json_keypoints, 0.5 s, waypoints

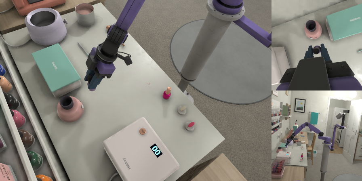R 668 -12 129, 49 -8 -87, -13 -99 1, 28. Camera 778 362 695, -34 -39 -86, -82 57 7
{"arm": {"points": [609.3, -2.8, 232.7, 671.4, 11.8, 128.3, 665.0, -35.9, 128.9]}}

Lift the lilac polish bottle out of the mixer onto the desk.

{"arm": {"points": [601.4, 1.0, 156.5, 663.5, 7.9, 52.1, 655.7, -31.6, 52.7]}}
